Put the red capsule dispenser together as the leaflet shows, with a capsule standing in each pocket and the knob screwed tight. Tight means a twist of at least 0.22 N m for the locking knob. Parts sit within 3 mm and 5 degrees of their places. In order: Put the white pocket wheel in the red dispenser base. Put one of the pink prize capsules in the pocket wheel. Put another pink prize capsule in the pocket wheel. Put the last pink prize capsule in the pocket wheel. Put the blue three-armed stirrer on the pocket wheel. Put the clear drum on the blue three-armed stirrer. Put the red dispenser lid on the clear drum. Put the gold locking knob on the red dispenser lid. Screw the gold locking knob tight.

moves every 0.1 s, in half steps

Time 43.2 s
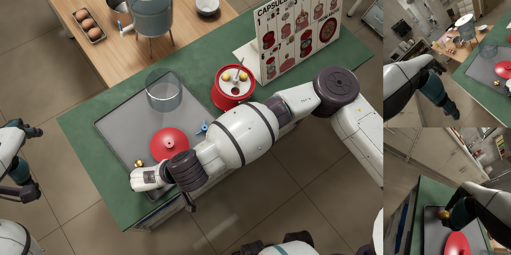C569 R476726292497597524401500488008t521537653i523577655m509554583e602669341 L418659287500600500522500402119t521514652i530370654m506370654e442690193

R542450545m500501497
R558452562t501505499i501496499e569470533
R566456570m500501500
R570460575
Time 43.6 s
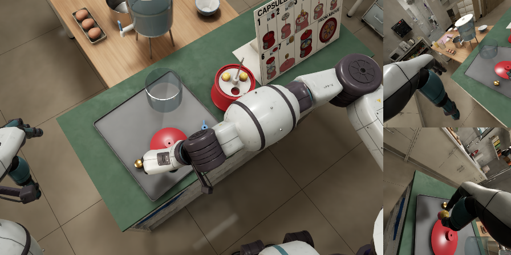C569 R488715304496597524401499488009t521537653i524578655m509555580e617663348 L418659287500600500522500402119t521514652i530370654m506370654e442690193

R572466576i500495499
R572468576499502497500e586484526
R572470576499504497500e587480521
R572474576501506498500t501504499i501496499m500500501e589482518
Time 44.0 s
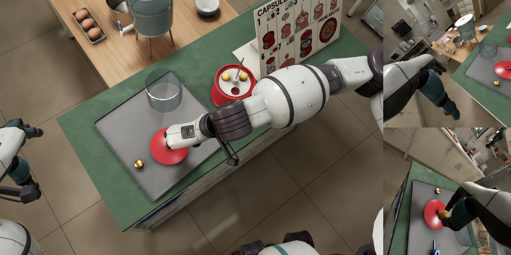C569 R503708320497597524401500490009t521537653i523578655m509555581e636661354 L418659287500600500522500402119t521514652i530370654m506370654e442690193

R573476579500506500500t501503499m500500502e591490514
R573480579498506499500e590496512
R574482580498508499500m500500502e587494507
R573484579499510497500t501506499i501495499
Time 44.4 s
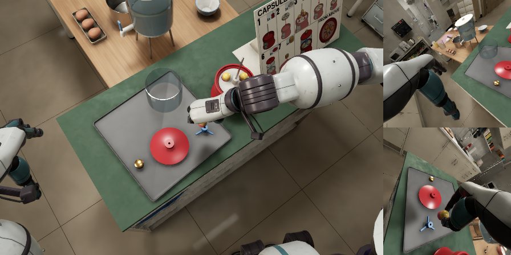C569 R520704337498597524400499495010t521536653i524578655m509555583e656659357 L418659287500600500522500402119t521514652i530370654m506370654e442690193

R573484579501508498500t501507498i501494498m500500499
R574490577500508500500i501493498m500500497
R574492577500508500500e580504495
R570496572t501509498i501491498m500501498e572500492
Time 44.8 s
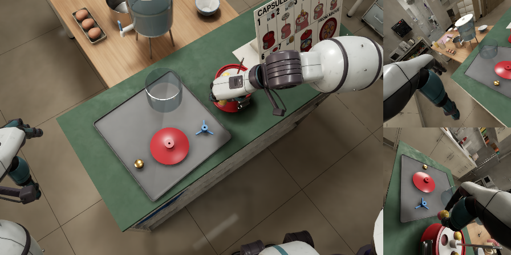C569 R536701354499597524400499501009t522537653i524578655m509555581e674660356 L418659287500600500522500402119t521514652i530370654m506370654e442690193

R559500563499504497500t501510498m500501498
R540508545i501490497
R523514527500502500500t501509498i501491497
R511510512t501508499i501492498
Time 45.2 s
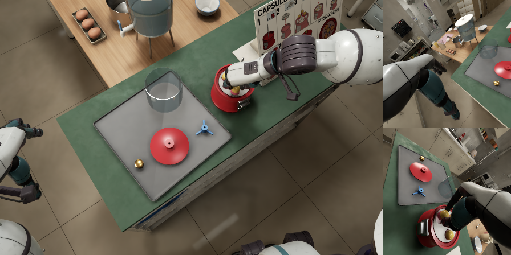C569 R546702365500597524400499503009t521537653i524577654m509556579e684662355 L418659287500600500522500402119t521514652i530370654m506370654e442690193

Rt501507498i501493498
R500500500
Rt501506499i501494499
Rt501506499
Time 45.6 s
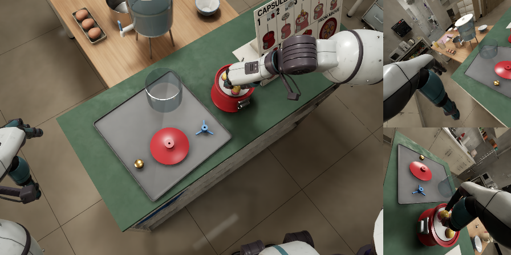C569 R546703365500597524400499503009t521537653i524578655m509556579e685662355 L418659287500600500522500402119t521514652i530370654m506370654e442690193

R502502504t501508498i501493498
R504506508502500501500t501506498i501493498
R503508507t500504499i500495499m500500501
R501506503i500496499m500499502
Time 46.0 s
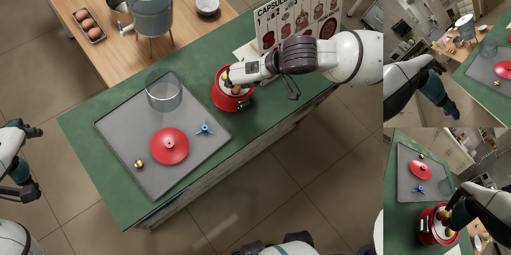C569 R547704366500597525400499503010t521537653i524578655m509556579e685663355 L418659287500600500522500402119t521514652i530370654m506370654e442690193

R500506500t501506499i501494498
R500506500
R500506500t501505499i501495499
R500506500t501507499i501494499
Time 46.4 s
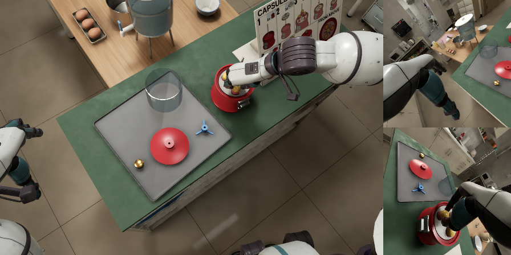C569 R547705366500597525400499503009t521537653i524578655m509555581e686664355 L418659287500600500522500402119t521514652i530370654m506370654e442690193

R500510500t501508498i501492498m500501499
R500510500i501492498
R500512500t501506499i501494499
R500510500t501504499i501495499
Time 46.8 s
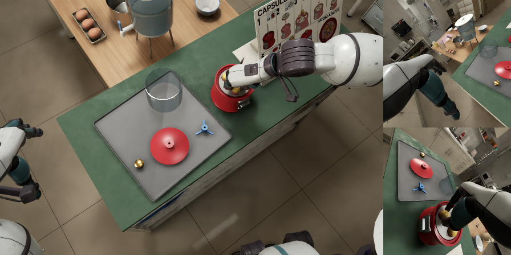C569 R547707366500597525400499503009t522537653i524578655m509556580e686665355 L418659287500600500522500402119t521514652i530370654m506370654e442690193

R500508500i500496499m500499501
R500504500t500503499i500497499m500499502
Rt500502499i500498499m500499504
R500502500t500502500m500499504
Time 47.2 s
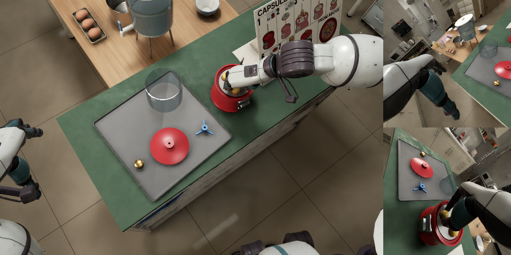C569 R547708366499597525400499503010t521537653i523578655m509555582e686666355 L418659287500600500522500402119t521514652i530370654m506370654e442690193

Rt501505499i501495499
Rt501508498i501492498m499500500
Rt501507498i501493498m500501499
Rt500502500i500498500m500500499
R500500500t500499500i500501500m501500500
R500498500t500498500i500501500
Ri500501500
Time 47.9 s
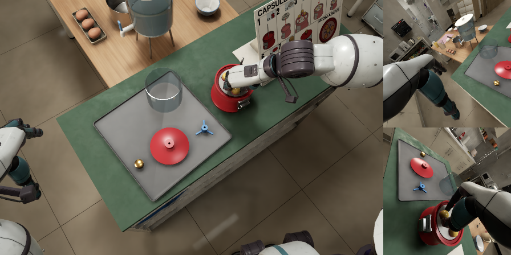C569 R547708366500597525400499503011t521535653i523579655m510555583e686666355 L418659287500600500522500402119t521514652i530370654m506370654e442690193

R500496500t500498500i500502500
R500494500t500497500i499503500
R499482502497504501500t500494500i499507500m499499503e500484500
R499468502492508502500t500492500i499509500m499499506e496476499
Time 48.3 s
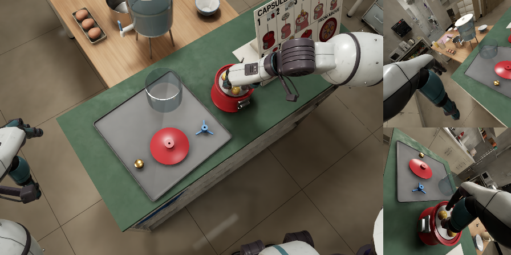C569 R547706366500597523400499505018t521531653i523584655m509554585e686665355 L418659287500600500522500402119t521514652i530370654m506370654e442690193

R492450495486514500500m499500507
R482440488480518501500m500501505
R467450474477522502500m500500503
R455464463476524503500m500500502
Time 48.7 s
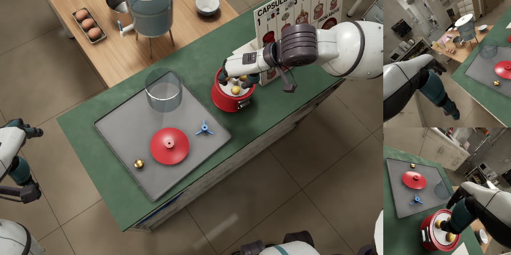C569 R542695362500600508402499519025t521526653i522590655m509554592e681659355 L418659287500600500522500402119t521514652i530370654m506370654e442690193

R451486458475524505500i500501500e461492505
R452502456474526507500
R458518458473526508500
R464530460475524510500
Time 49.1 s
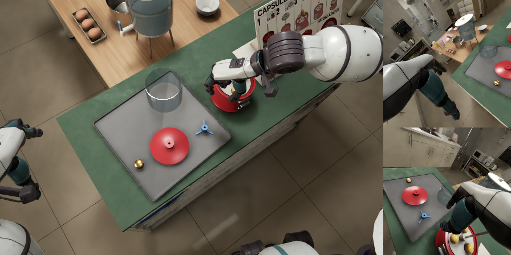C569 R531696352495599488407500538026t521526653i522591655m509554592e672660356 L418659287500600500522500402119t521514652i530370654m506370654e442690193

R471542464476524511500
R473552468475526512500
R480562472476526515500e510556499
R485570478478526515500
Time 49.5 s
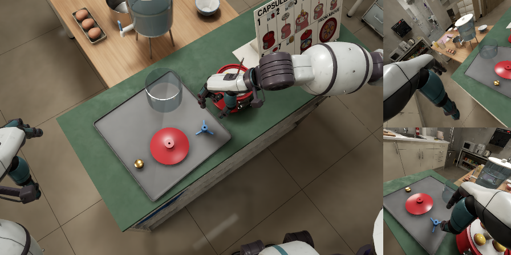C569 R525708344482594473417500555026t521526653i522591655m509554592e671670357 L418659287500600500522500402119t521514652i530370654m506370654e442690193

R491576485478524515500
R495580489481520514500
R499568494488514511500e515560491
R499550497494508506500
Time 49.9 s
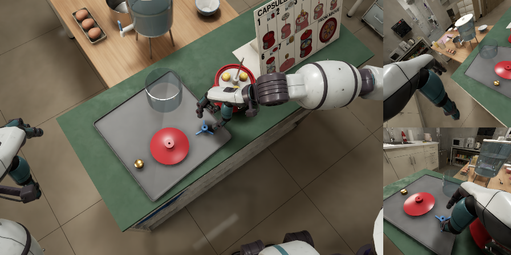C569 R524723342470589465425500566026t521526653i522591655m509554592e675686355 L418659287500600500522500402119t521514652i530370654m506370654e442690193

R500526500498504503500
hold
R500500500
hold
R498502499t500501500i500498500
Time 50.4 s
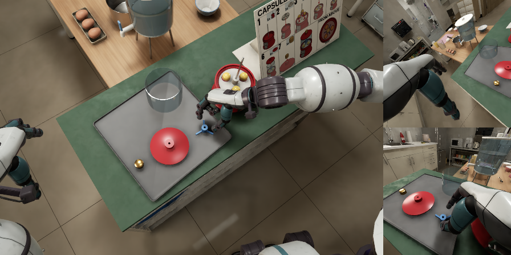C569 R524725342468588465425500567026t521526653i522591655m509554592e675688355 L418659287500600500522500402119t521514652i530370654m506370654e442690193

R496512495t500505500i500494500
R492524490501500498500t500508500i500491500
R490528489t500510500i501489500
R493524493t500510500i501494500
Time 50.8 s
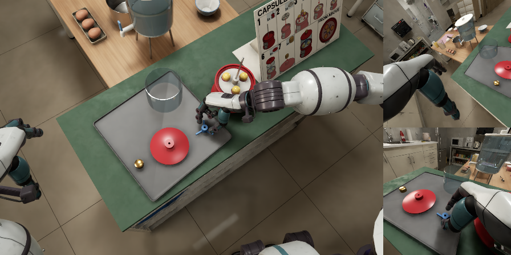C569 R522729340469589465425500566014t521533653i523582655m509554592e674691354 L418659287500600500522500402119t521514652i530370654m506370654e442690193

R495518497i501494500
R498510499t500502500i500496500
Rt500498500i500499500
Rt500502499i500496499m500500499
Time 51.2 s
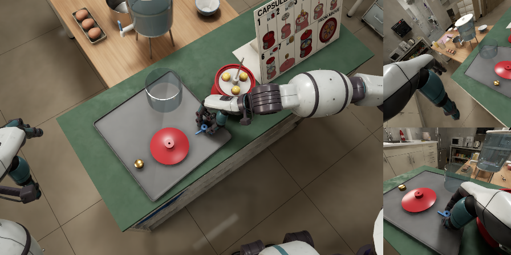C569 R522731340469589465425500567008t521538653i523577655m509554592e673693354 L418659287500600500522500402119t521514652i530370654m506370654e442690193

Rt501507498i501494498m500500496
Rt501508498i501491497
Rt501508498m500500496
R500500500t501509498m500500496
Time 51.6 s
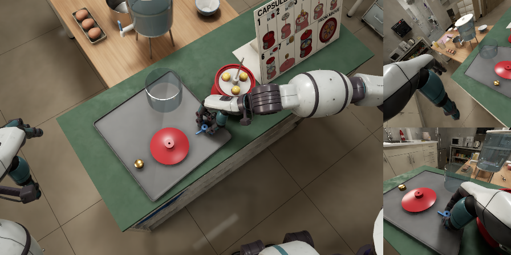C569 R522732340469589465425500566006t521539653i524575654m509554588e673693354 L418659287500600500522500402119t521514652i530370654m506370654e442690193

R500498500i501492498m500500496
R500482500m500500496
R500462500m500500496e497474505
R500436500m500500496e497456508
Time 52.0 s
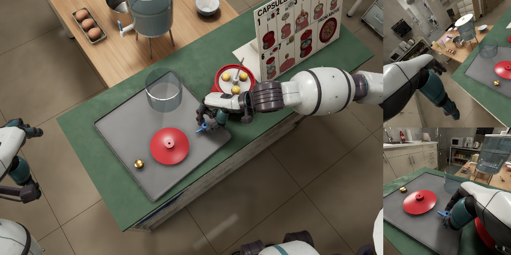C569 R522726340469589465425500567005t521539653i524576655m509554582e673690355 L418659287500600500522500402119t521514652i530370654m506370654e442690193

R501416503m500500496e499446509
R505400511e497440508
R510396518m500501498e506440506
R515394529e509440504
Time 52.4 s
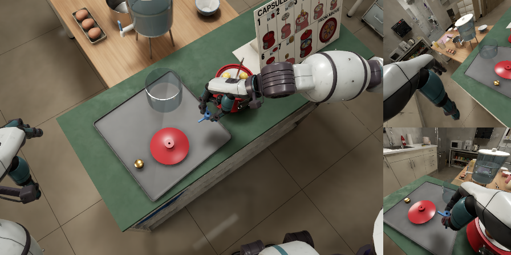C569 R523704343469589465425500567006t521539653i524576655m509555579e673678356 L418659287500600500522500402119t521514652i530370654m506370654e442690193

R519396536e513442502
R522400543e514448500
R526404548e516452498
R533410555e524458497
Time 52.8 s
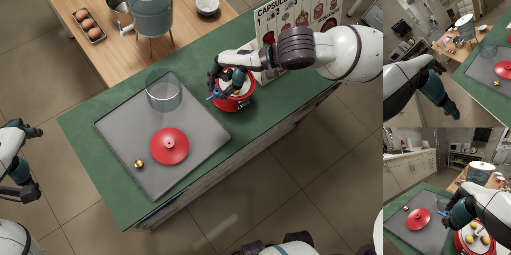C569 R529683352469589465425500567006t522539653i524576655m509555579e676666356 L418659287500600500522500402119t521514652i530370654m506370654e442690193

R539416561500502500500
R547426567
R554438571
R556458571
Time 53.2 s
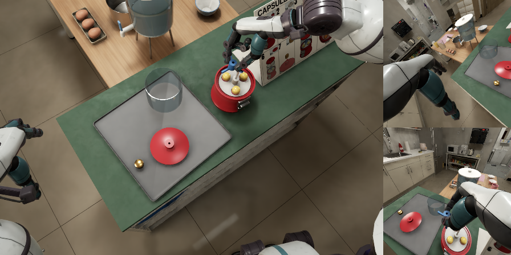C569 R539667367468588466426500567006t521539653i524576655m509555579e683660355 L418659287500600500522500402119t521514652i530370654m506370654e442690193

R555478565e536496493
R540500545
R524512525
R509514508
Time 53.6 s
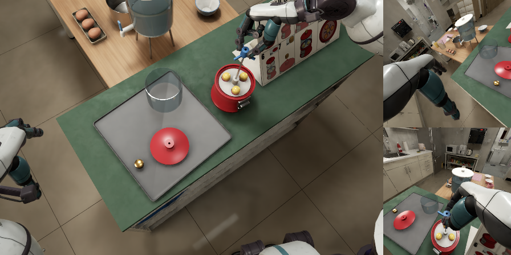C569 R547668375469588465426500567006t521539653i524576655m509555579e689661354 L418659287500600500522500402119t521514652i530370654m506370654e442690193

R502504504
hold
hold
R501504498500502500500
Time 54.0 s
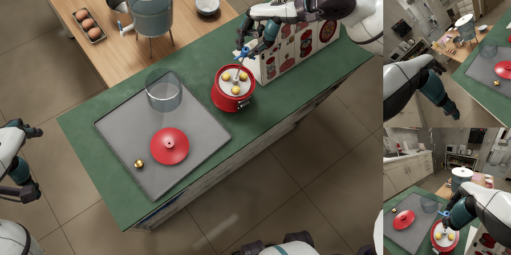C569 R547668376469589466426500567006t521539653i524576655m509555579e689662354 L418659287500600500522500402119t521514652i530370654m506370654e442690193

R501510498498504499500
R501512498
R500512500
R500512500
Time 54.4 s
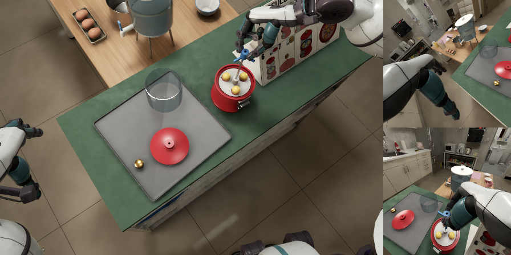C569 R547670375468588466427501568006t521539653i524576655m509555579e690662354 L418659287500600500522500402119t521514652i530370654m506370654e442690193

R500514500
R500518500
R500524500
R500540500
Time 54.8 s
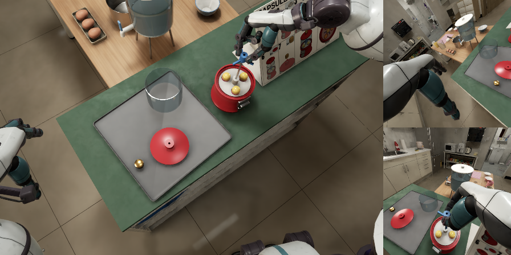C569 R547675375468588466427501568006t521539653i524576655m509555579e690665354 L418659287500600500522500402119t521514652i530370654m506370654e442690193

R500556500e511524498
R500568500e514530497
R500572500e512536496
R500572500e509538497
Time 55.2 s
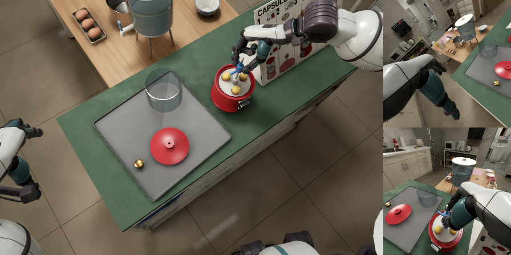C569 R547690375469588466427501568006t521539653i524576655m509555579e692671353 L418659287500600500522500402119t521514652i530370654m506370654e442690193

R500562500e509532497
R501552498
R500534500
R500522500
